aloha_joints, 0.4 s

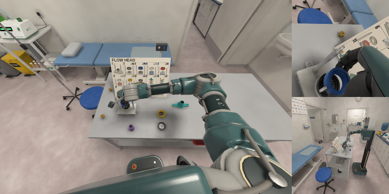R joints 71 29 -94 112 36 -66 66, 484 67 962, -1 1 -100, 88 48 0, 49, tips 16 13 125, 24 77 126, 6 78 125, -10 43 56, -22 42 50. Torso joints 799. Base. Head -10 55. Camera 125 -15 1509, 56 -10 -82, -17 -99 0
[1.240, 0.498, -1.646, 1.953, 0.630, -1.144, 1.151, 0.51, 0.016, 0.013, 0.125, 0.024, 0.077, 0.126, 0.006, 0.078, 0.125, -0.010, 0.043, 0.056, -0.022, 0.042, 0.050, 0.799, 0.000, 0.000, 0.000, -0.172, 0.961]

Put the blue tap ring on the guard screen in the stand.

[1.202, 0.491, -1.657, 1.927, 0.585, -1.123, 1.163, 0.36, 0.016, 0.025, 0.124, 0.023, 0.071, 0.125, 0.006, 0.072, 0.124, -0.010, 0.043, 0.056, -0.021, 0.042, 0.051, 0.799, 0.000, 0.000, 0.000, -0.175, 0.962]
